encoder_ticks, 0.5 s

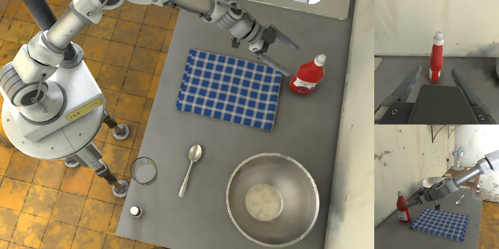R joints -94 53 -29 77 -65 19 103, 315 706 160, 68 54 -50, 62 -78 1, 80. Torso joints 338. Camera 596 167 1174, -25 16 -96, 52 85 0
974,2646,1717,2922,1311,2263,3221,80,338

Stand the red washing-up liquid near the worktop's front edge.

1029,2692,1756,2841,1336,2272,3174,80,338
